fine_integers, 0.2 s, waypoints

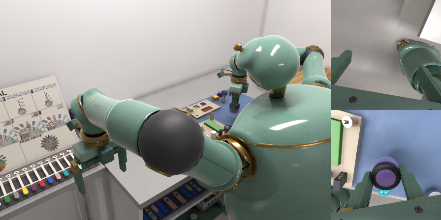R 445 -295 99, 0 0 -100, 42 -91 0, 45. L 328 437 217, 0 0 -100, 0 -100 0, 110. Base. Camera -184 672 745, 64 -56 -52, -66 -75 0
44502,-29550,9928,30631,6822,-86,4451,32837,43706,21733,-31402,-2,52,11000,0,0,0

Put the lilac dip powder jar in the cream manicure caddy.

47663,-15306,9761,30585,6842,19,3461,32814,43754,21668,-31413,-14,5,11000,-9,38,6
